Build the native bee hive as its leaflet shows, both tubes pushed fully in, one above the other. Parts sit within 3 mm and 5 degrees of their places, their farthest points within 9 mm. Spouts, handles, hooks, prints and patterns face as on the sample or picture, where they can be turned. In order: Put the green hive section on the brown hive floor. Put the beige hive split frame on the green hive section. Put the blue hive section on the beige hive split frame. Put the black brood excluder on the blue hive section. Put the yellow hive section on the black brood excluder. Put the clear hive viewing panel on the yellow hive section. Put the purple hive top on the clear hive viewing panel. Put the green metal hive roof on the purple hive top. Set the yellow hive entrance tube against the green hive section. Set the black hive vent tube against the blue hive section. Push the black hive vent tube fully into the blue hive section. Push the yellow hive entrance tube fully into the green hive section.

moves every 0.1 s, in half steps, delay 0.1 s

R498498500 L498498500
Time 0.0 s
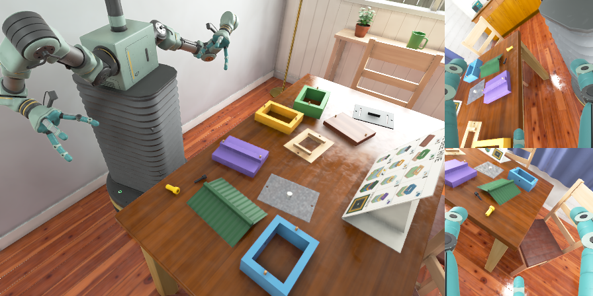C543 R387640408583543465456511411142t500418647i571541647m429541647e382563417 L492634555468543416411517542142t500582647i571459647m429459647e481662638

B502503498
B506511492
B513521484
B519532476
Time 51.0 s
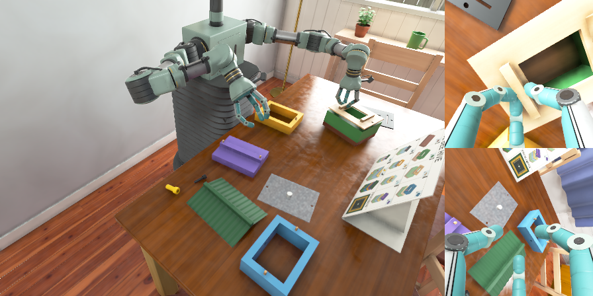C543 R534633432554564446465458416050t500467646i528517646m472517646e437610440 L652673520511599497554491416008t500516646i506492643m494492643e621624587

L498512502
L498512502
L498510502
L498506502
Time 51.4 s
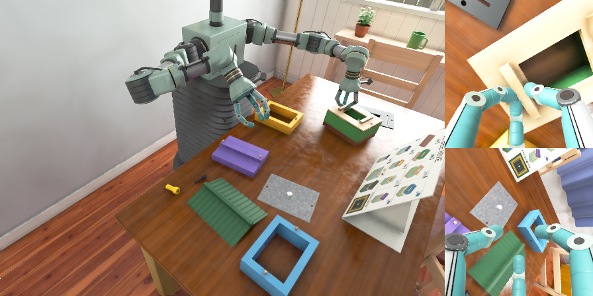C543 R534633432554564446465458416050t500467646i528517646m472517646e437610440 L652675520511599497554491416008t500516646i506492642m494492643e621626587

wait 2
Lt500487494i492509494m508509494
Lt500497499i498502499m502502499
Lt500501500i501499500m499499500
Lt500502500i502499500m498499500
Lt500503500i503498500m497498500
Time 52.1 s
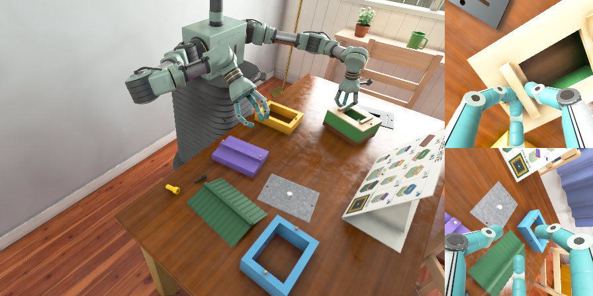C543 R534633432554564446465458416050t500467646i528517646m472517646e437610440 L652676520511599497554491416012t500518646i507491643m493491643e621626587

Lt500505500i506497501m494497501
Lt500509500i513495503m486495503
Lt500506500i512496503m487496503
Li510498502m487497503
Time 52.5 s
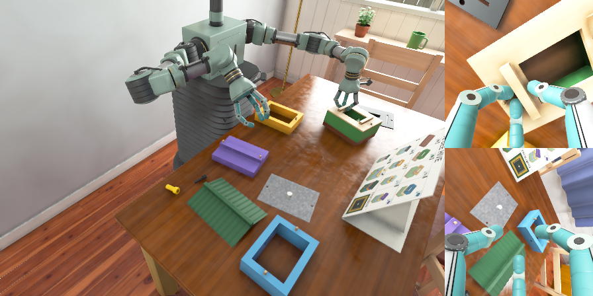C543 R534633432554564446465459416050t500467646i528517646m472517646e437610440 L652676519511599497554491416026t500525646i516488644m486489643e621626587

Lt500501500i505499501m488497503
Li503500501m489497503
Lm489497504
L498500502m489497504
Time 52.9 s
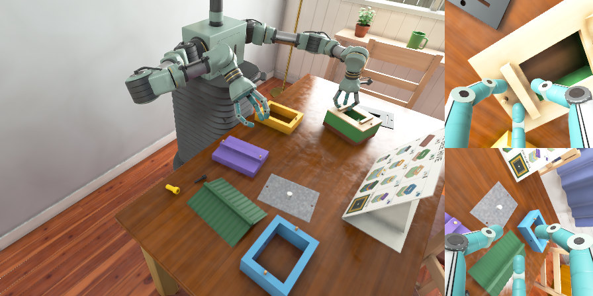C543 R534633432554564446465458416050t500467646i528517646m472517646e437610440 L652675520511599497554491417037t500527646i523486646m479488645e621626587

Lm489496504
L498498502m489496504
L498492500
L496484501m490496503
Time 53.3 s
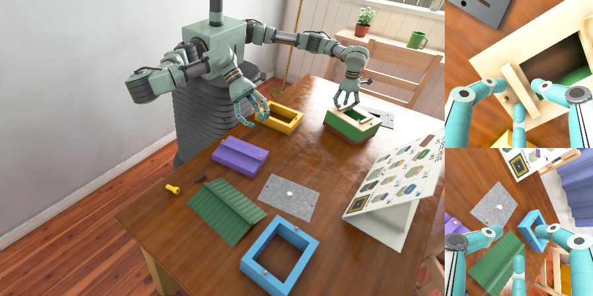C543 R534633432554564446465458416050t500467646i528517646m472517646e437610440 L652674520511599497554491417040t500527646i523486646m474486647e621626587

L496470501
L496460501502494498500
L496456501503482493500m504501499
L496460501505472491500m507502498e495464479
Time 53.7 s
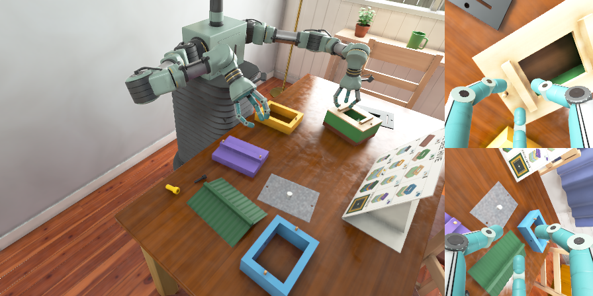C543 R534633432554564446465458416050t500467646i528517646m472517646e437610440 L652670519512599498557491418044t500527646i523486646m468484649e621622587

L496466501506464489500m508503498e493462479
L498466500506460487500e492460473
L498468500506458485500e490462475
L498470500506462485500e488460478
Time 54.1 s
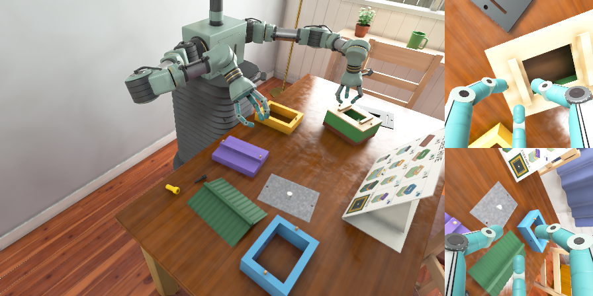C543 R534633432554564446465458416050t500467646i528517646m472517646e437610440 L652665519519598504572489431039t500527647i523486646m476486647e620616584

L496474503504468487500e490462477
L496478503503476491500
hold
hold
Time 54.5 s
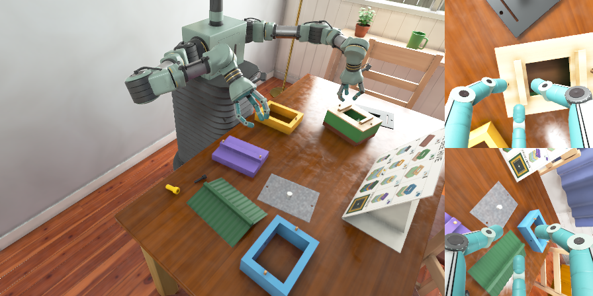C543 R533633432554564446465459416050t500467646i528517646m472517646e437610440 L651661519523597509581486442039t500527647i523486646m476487647e619611582

L501496504
hold
hold
hold
B500496497
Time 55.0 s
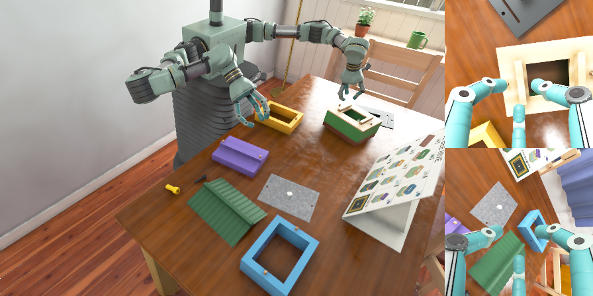C543 R534633432554564446465458416050t500467646i528517646m472517646e437610440 L652661519523597509581486443039t500527647i523486646m476487647e619611582

B501486490
B502473480
B503461471
B503451463
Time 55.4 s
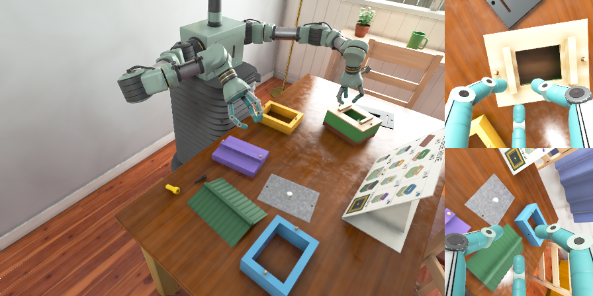C543 R522633423551564443461458418050t500467646i528517646m472517646e425610435 L644662505523597508578486439039t500527647i523486646m476487647e613611567

B502443458
B502438454
B502436453
B503438453
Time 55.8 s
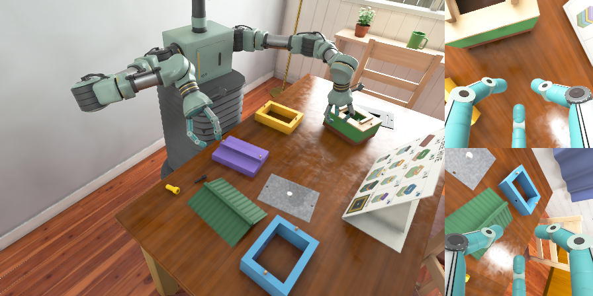C543 R485633400543564437451459424050t500467646i528517646m472517646e392610426 L617661465524597505569486429039t500527646i523486646m476487647e596611533

B503442456
B502449461
B502458469
B502469477
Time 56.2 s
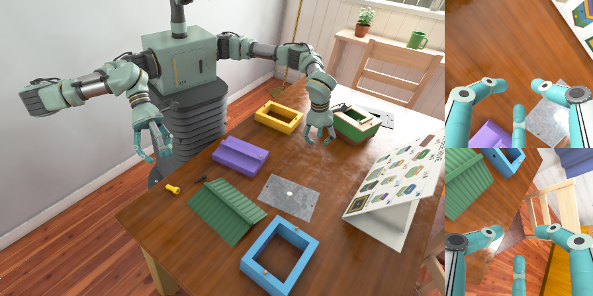C543 R451634384536565433442459430050t500467646i528517646m472517646e362609420 L589661434525597503561486422039t500527647i523486646m476487647e577611504

B501482486
B501491493
B504490492
B509480484
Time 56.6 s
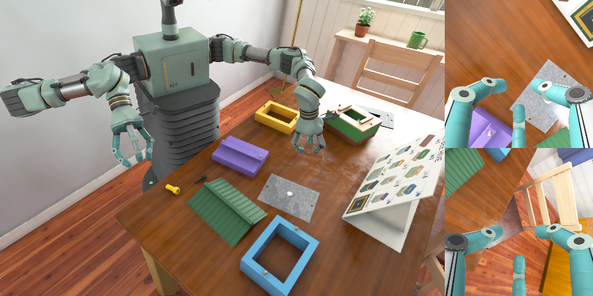C543 R443633382534564431440458432050t500467646i528517646m472517646e354609419 L583661427525597501559486420039t500527646i523486646m476487647e571611496

B513467473
B517455464
B521445457
B523440452
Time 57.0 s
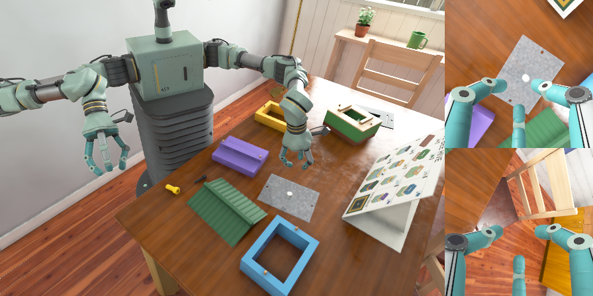C543 R416633367527565428434459438050t500467646i528517646m472517646e331610415 L560661399525597499550486415039t500527646i523486646m476487647e555611469

B523439450
B522440451
B520444455
B518451460
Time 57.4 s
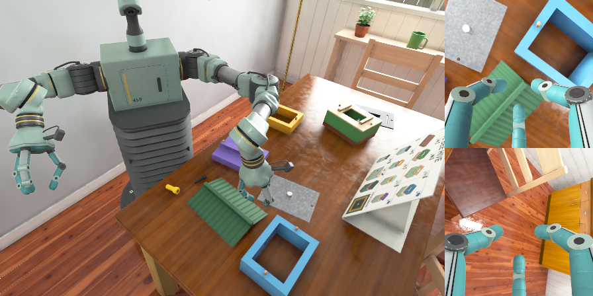C543 R372634351516565425425459449050t500467646i528517646m472517646e299610412 L519661361525597495537486408039t500527646i523486646m476487647e529610435

B515460467
B512471476
B506484487
hold
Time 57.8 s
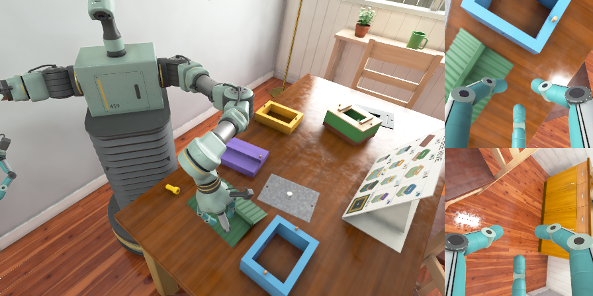C543 R354634347511565425422459453050t500467646i528517646m472517646e283609411 L501661347525597494531486406039t500527646i523486646m476487647e513611418

hold
hold
hold
hold
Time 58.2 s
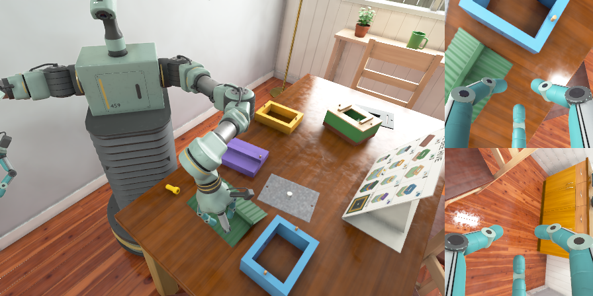C543 R356633348511564424422458453050t500467646i528517646m472517646e283610412 L503661349524597494531486406039t500527647i523486646m476487647e513611418

hold
hold
hold
hold
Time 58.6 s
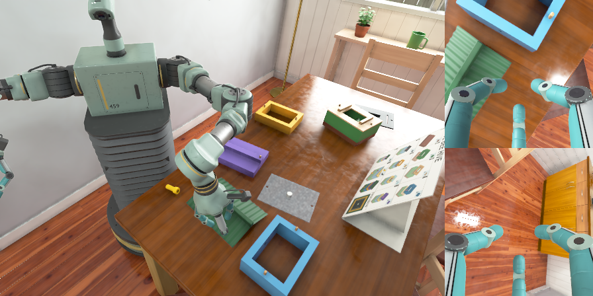C543 R355633348511564424422459453050t500467646i528517646m472517646e283610412 L502661348524597494531486406039t500527646i523486646m476487647e513611418

hold
hold
hold
L513500504498494498500t500508500i508496500m493496500
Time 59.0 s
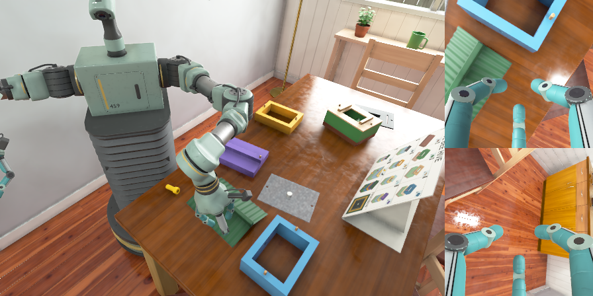C543 R355633348511564424422459453050t500467646i528517646m472517646e283610412 L502661348524597494531486406039t500527646i523486646m476487647e513611418

L525504504497486494500t500510500i509495500m492495500
L545508505494474491500
L557512503494466485500e498500500
L567514503489458483500
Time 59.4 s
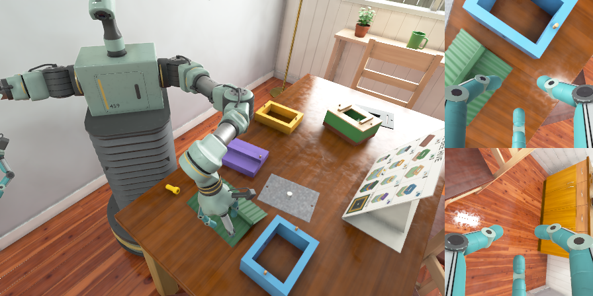C543 R355633348511564424422459453050t500467646i528517646m472517646e283610412 L508663349529596495541483410057t500537647i532482647m469482647e514611419

L571514503489456482500e498498500
L574518504487454480500e498502498
L572522505485456480500e497500496
L570526505483456480500e500506500
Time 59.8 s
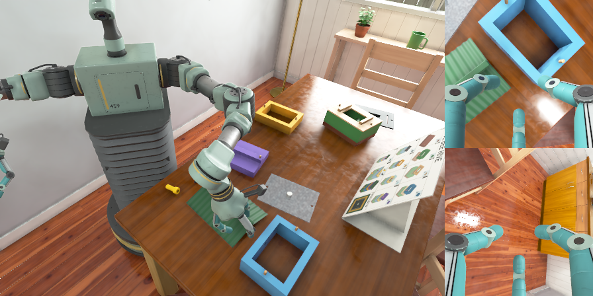C543 R355633348511564424422459453050t500467646i528517646m472517646e283610412 L519666349540592497559472424058t500537647i532482647m468482647e514611419

L564530506483460480500e497506496
L552536508487468484500e498516498
L540540510490478489500e499518496
L524530508e499516496
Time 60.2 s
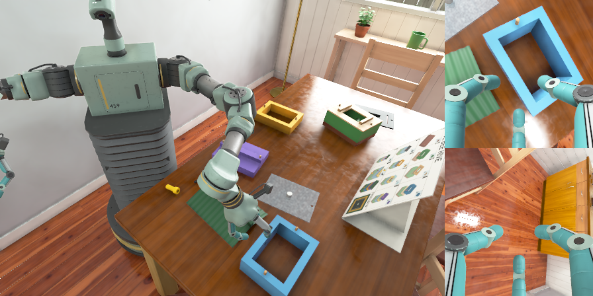C543 R355633348511564424422458453050t500467646i528517646m472517646e283610412 L528671349548587499569461439058t500537647i532482647m468482647e515612419

Le500512498
hold
hold
hold
